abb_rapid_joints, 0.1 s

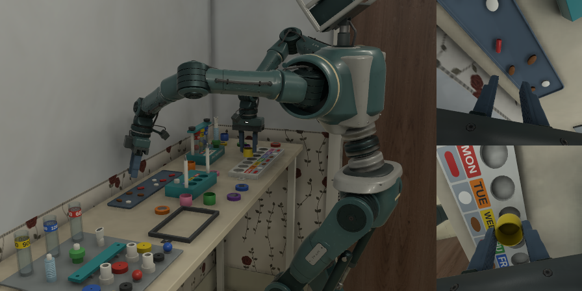R joints 111 14 -129 107 -77 53 -20, 393 -54 71, 0 0 -100, 98 20 0, 37. L joints 101 47 -125 77 -91 65 -96, 560 389 75, 14 21 -97, -79 61 2, 32. Torso joints 384. Base. Camera -495 1487 557, 53 -81 -26, -84 -55 -1
T_ROB_R: MoveAbsJ [110.8,14.5,-129.0,107.3,-77.3,53.4,-20.0], vmax, fine, tool0;
T_ROB_R: g_MoveTo 36.9;
T_ROB_L: MoveAbsJ [101.4,46.9,-124.8,76.9,-91.0,65.0,-96.5], vmax, fine, tool0;
T_ROB_L: g_MoveTo 31.9;
Set_torso [383.7];
Set_base [0.0,0.0,0.0];

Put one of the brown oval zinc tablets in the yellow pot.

T_ROB_R: g_MoveTo 33.1;
T_ROB_L: MoveAbsJ [98.2,46.1,-125.2,73.2,-91.2,62.0,-97.2], vmax, fine, tool0;
